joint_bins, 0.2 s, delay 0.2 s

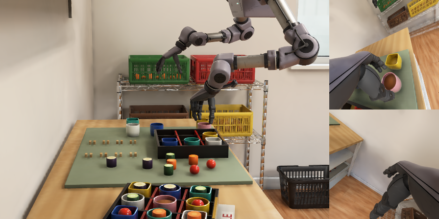R joints -35 45 130 16 -54 34, 340 -380 190, 0 0 -100, 100 0 0, 96, tips 15 -12 123, 26 105 124, 5 106 125, -16 106 122, -40 102 103. L joints -33 30 122 54 -60 -54, 253 284 79, 1 1 -100, -51 86 0, 64, tips 15 -7 125, 24 -86 125, 5 -87 126, -11 -40 66, -27 -38 59. Torso joints 732. Base. Camera 535 2062 478, -7 -98 -20, -100 7 0

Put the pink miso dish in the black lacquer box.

128 127 128 128 128 127 255 128 128 128 128 128 128 128 128 128 128 128 128 128 128 128 129 126 123 128 129 124 126 128 123 128 127 133 128 128 134 128 128 128 128 128 128 128 128 128 128 128
